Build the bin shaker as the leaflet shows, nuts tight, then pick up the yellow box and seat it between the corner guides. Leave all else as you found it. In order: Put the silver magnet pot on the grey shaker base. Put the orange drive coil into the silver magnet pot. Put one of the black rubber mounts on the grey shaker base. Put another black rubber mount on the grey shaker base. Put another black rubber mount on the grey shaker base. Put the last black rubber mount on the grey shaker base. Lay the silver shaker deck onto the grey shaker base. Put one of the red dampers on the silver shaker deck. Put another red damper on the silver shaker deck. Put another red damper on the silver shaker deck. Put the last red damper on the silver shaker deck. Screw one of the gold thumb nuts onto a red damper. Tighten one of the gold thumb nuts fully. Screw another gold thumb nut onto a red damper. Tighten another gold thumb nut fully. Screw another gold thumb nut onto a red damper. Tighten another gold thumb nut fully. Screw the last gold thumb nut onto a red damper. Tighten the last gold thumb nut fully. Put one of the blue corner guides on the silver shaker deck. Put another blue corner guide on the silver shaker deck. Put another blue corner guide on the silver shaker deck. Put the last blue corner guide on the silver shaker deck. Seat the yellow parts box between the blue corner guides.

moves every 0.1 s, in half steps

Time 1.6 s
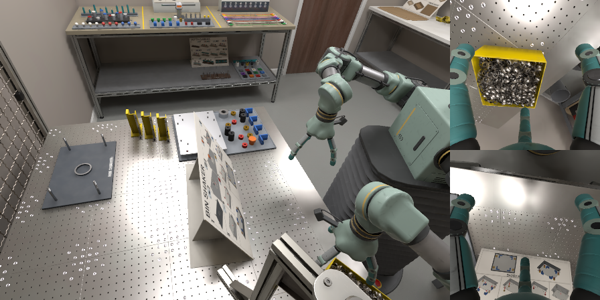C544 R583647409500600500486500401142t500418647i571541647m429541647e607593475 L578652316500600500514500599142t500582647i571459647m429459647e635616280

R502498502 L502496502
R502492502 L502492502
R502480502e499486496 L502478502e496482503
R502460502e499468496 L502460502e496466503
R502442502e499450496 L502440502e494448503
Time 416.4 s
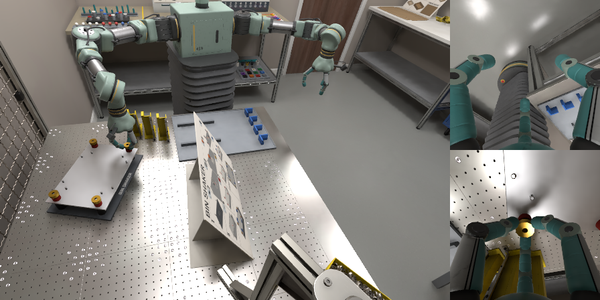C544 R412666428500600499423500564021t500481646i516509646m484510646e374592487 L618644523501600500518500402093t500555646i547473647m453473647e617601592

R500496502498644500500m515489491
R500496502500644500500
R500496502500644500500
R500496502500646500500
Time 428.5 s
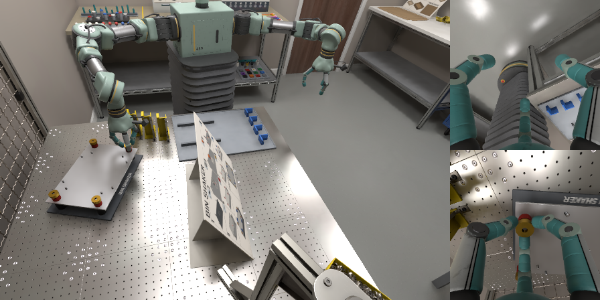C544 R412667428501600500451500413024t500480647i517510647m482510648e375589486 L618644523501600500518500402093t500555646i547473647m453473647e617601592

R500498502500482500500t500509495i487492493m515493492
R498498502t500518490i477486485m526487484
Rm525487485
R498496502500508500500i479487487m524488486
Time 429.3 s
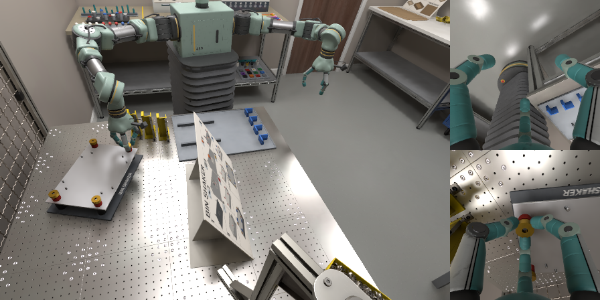C544 R412667428501600500427501432021t500482646i516508646m484510646e374590487 L618644523501600500518500402093t500555646i547473647m453473647e617601592

R500496502500638500500t500518491i477487485m524486485
R500496502498640500500t500520489i474486482m526484482e504504497
R500496502498640500500t500522488i471485480m529483480
R500496502498640500500t500523486i470484478m530482478
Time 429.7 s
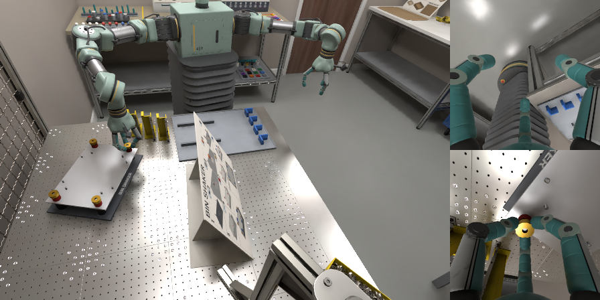C544 R412667428500600499400500505021t500482646i516509646m484510646e374591487 L618644523501600500518500402093t500555646i547473647m453473647e617601592

R500496502500640500500
R500496502500640500500t500523487
R500496502500642500500
R501496504498642500500e507502495
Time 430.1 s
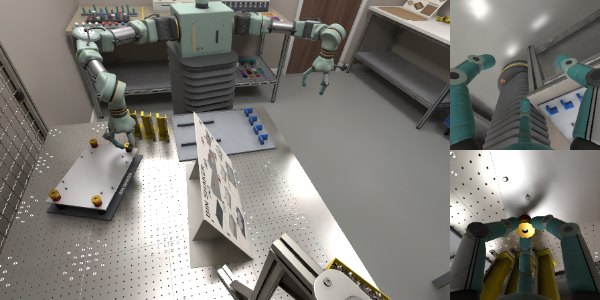C544 R412667428499600499434500575020t500482645i516509646m484510646e374592487 L618644523501600500518500402093t500555646i547473647m453473647e617601592

R501496504498642500500
R500496502500640500500
R500496502500640500500
R500496502500640500500
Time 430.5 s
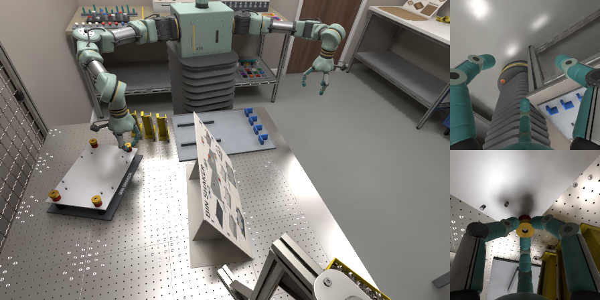C544 R412667428498600500509500600020t500482645i516509646m484510646e374593486 L618644523501600500518500402093t500555646i547473647m453473647e617601592

R500496502498640500500
R500496502498638500500
R500496502498620500500
R500496502500602500500t500520489i472486481m527482481
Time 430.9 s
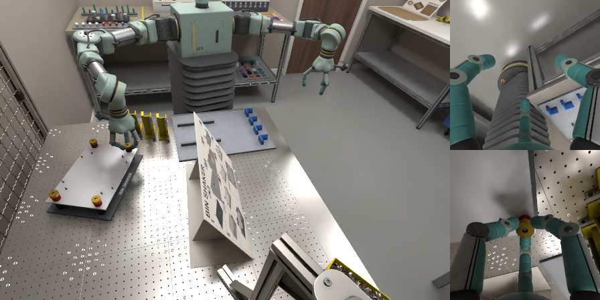C544 R412667428498600500571501571020t500482645i516508646m484510646e374595486 L618644523501600500518500402093t500555646i547473647m453473647e617601592

R500496502500586500500t500521488i470485480m528482480
R500496502500582500500t500520489i471486481m527483481
R500496502500578500500t500517491i475489485m522485485e506502497
R500496502500578500500t500520490i473487483m525483483
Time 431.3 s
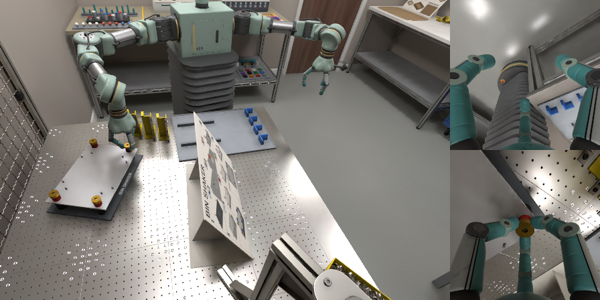C544 R412667428499600501598501522021t500482646i516508646m484509646e374596486 L618644523501600500518500402093t500555646i547473647m453473647e617601592

R500496502500578500500t500522488i470486480m528482480
R500496502500580500500t500523487i469485478m529481479
R500496502498580500500
R500496502498578500500i468487478
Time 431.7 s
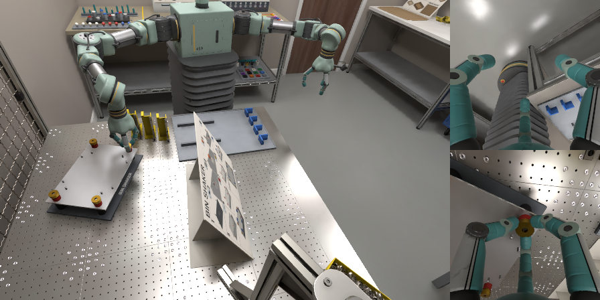C544 R412667428499600502597501477020t500481646i517507646m486510646e374597486 L618644523501600500518500402093t500555646i547473647m453473647e617601592

R500496502500578500500m526479479
R501496504500574500500
R501494504500554500500i466490478
R500494502500530500500i465492478m524476480
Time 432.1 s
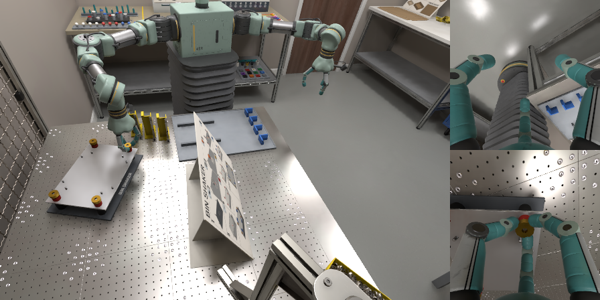C544 R412667428500600502582501443020t500481646i517504646m487513646e374598486 L618644523501600500518500402093t500555646i547473647m453473647e617601592

Ri466494479m524474479
Ri466495479m524473478
Rt500524486m523472478
hold
R498494500498496500500t500513494i481496491m514485490
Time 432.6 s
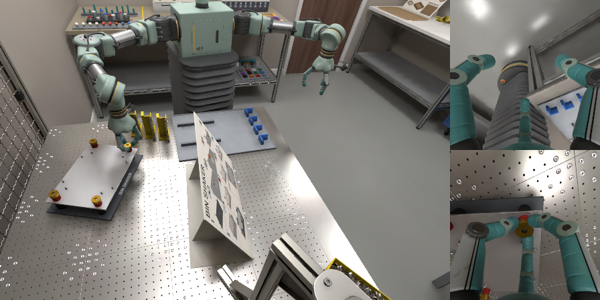C544 R412667429500600502577501436020t500482646i517503645m487513646e374598486 L618644523501600500518500402093t500555646i547473647m453473647e617601592

R498494500498484500500t500499500i499500500m501500500
R498494500498478500500t500498500i501501500m499501500
R498494500500478500500t500498500i502502500m498501500
R500482502500484500500t500497499i502502499m497501499
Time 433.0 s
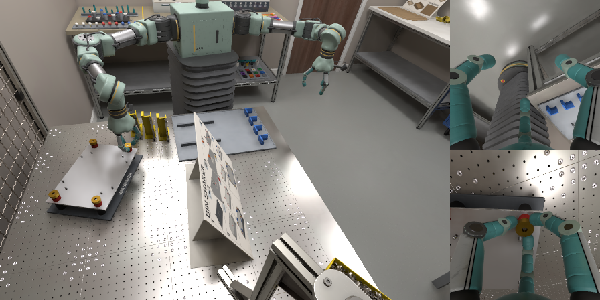C544 R412667428500600501583501444026t500479646i520504646m485515646e373598487 L618644523501600500518500402093t500555646i547473647m453473647e617601592

R503460504500488500500t500495500i505505500m494502500
R516432509500486500500t500495500i504507500m493500500e509464496
R534408518500478500500t500497501i502506501
R561402531500466500500t500501500i495502500m501495500
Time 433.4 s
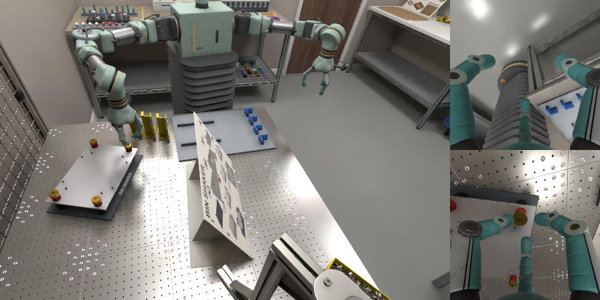C544 R415656430500600501589501454037t500473646i523511646m478515646e374593487 L618644523501600500518500402093t500555646i547473647m453473647e617601592

R588414542500454500500t500508498i487495496m510492496
R608440552500444500500t500502499i497500499m502498499
R621466556500438500500t500509497i490495496m509494496
R626486559500436500500t500498501i505503502m495502502
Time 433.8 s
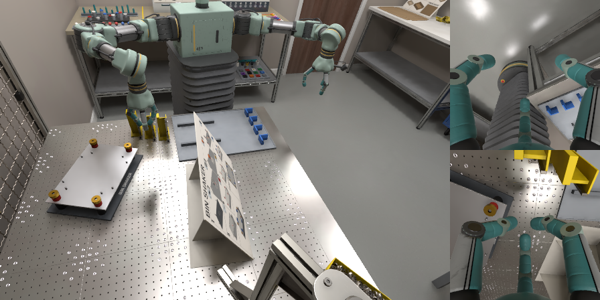C544 R433646437499600501599501483018t500481644i514508644m486508644e379587484 L618644523501600500518500402093t500555646i547473647m453473647e617601592

R628500561500436500500t500497502
R628512561502438500500
R626520563502438500500e585498463
R626526561502438498500m499501501e591502464
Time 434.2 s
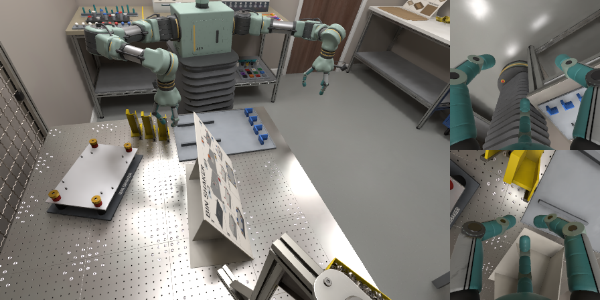C544 R455649447498600501598501520031t500476647i520512646m480511646e390586478 L618644523501600500518500402093t500555646i547473647m453473647e617601592

R624528560500436498500e594504468
R624532560500436498500e600508470
R624534560500436498500
R624534560500438498500
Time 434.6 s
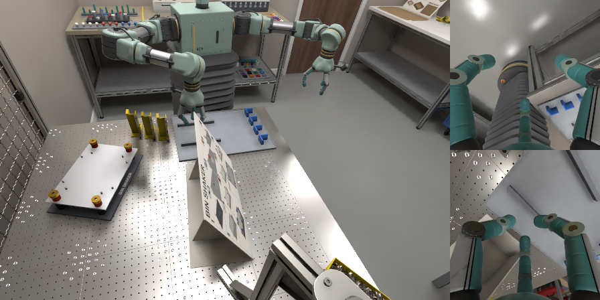C544 R476654456499600500584501554031t500476647i520512646m479512647e406586473 L618644523501600500518500402093t500555646i547473647m453473647e617601592

R621536558500438498500
R621536558500438498500
R621538558500438498500
R621538558500438498500
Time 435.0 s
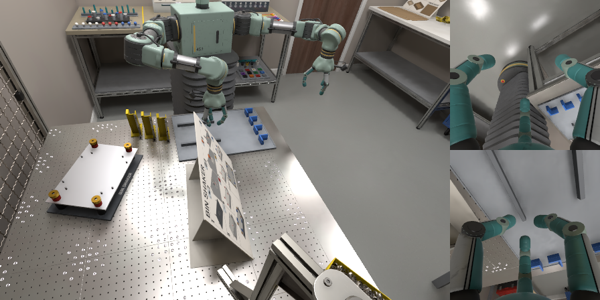C544 R497661465499600500560501580031t500476647i520512646m479512647e425589470 L618644523501600500518500402093t500555646i547473647m453473647e617601592

R621538558500438498500
R621536558500438500500
R621534558500438500500
R622532560502438498500
